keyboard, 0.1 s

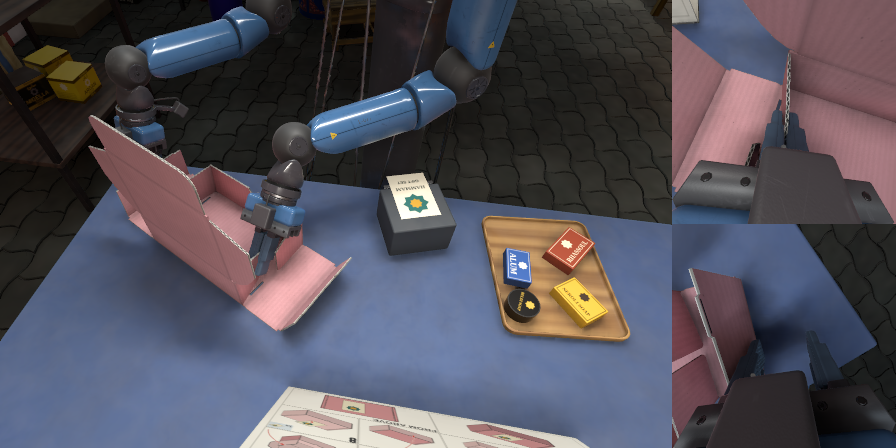R -392 605 625, -11 96 -24, -80 6 60, 52. L -129 604 396, -30 73 -62, -89 3 46, 6. Base. Camera 638, 1 77 63, 100 -2 0

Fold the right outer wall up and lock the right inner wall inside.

R> d3 r7 s2 k2 l1 L> x6
